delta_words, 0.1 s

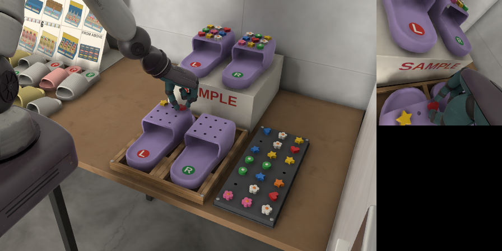R -14 570 869, 4 100 1, 95 -4 32, 8, tips 15 29 124, 15 60 126, 6 44 68, -10 42 61, -22 40 55. Base. Camera 656, 0 59 80, 100 0 0

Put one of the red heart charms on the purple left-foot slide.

R down 2 away 1 close 8t500505499i500496499m500500500r500500500l500500500 B500500500
